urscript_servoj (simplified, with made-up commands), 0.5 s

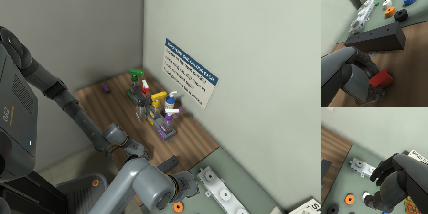R joints -1 30 -6 131 19 -87 23, 496 -278 289, 0 0 -100, 100 0 0, 33, tips 17 22 123, 26 72 124, 6 71 124, -15 71 121. L joints 10 23 -64 93 -5 -47 43, 425 -30 27, 0 0 -100, -84 54 0, 32, tips 17 -23 123, 26 -70 125, 6 -72 124, -15 -72 121. Torso joints 787. Base. Camera 327 -393 907, 30 57 -77, 93 -37 9
right: servoj([-0.0215, 0.5169, -0.1122, 2.2818, 0.3311, -1.5198, 0.4043])
right: rq_move(168)
right: set_thumb([0.017, 0.022, 0.123])
right: set_index([0.026, 0.072, 0.124])
right: set_middle([0.006, 0.071, 0.124])
right: set_ring([-0.015, 0.071, 0.121])
left: servoj([0.1820, 0.3974, -1.1194, 1.6215, -0.0934, -0.8158, 0.7481])
left: rq_move(171)
left: set_thumb([0.017, -0.023, 0.123])
left: set_index([0.026, -0.070, 0.125])
left: set_middle([0.006, -0.072, 0.124])
left: set_ring([-0.015, -0.072, 0.121])
set_torso([0.787])
set_base([0.000, 0.000, 0.0000])

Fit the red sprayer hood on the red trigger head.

left: servoj([0.1800, 0.3900, -1.1198, 1.6016, -0.1018, -0.8001, 0.7524])
left: rq_move(183)
left: set_thumb([0.017, -0.025, 0.123])
left: set_index([0.026, -0.067, 0.125])
left: set_middle([0.006, -0.068, 0.125])
left: set_ring([-0.015, -0.068, 0.121])
set_base([0.000, 0.000, 0.0002])
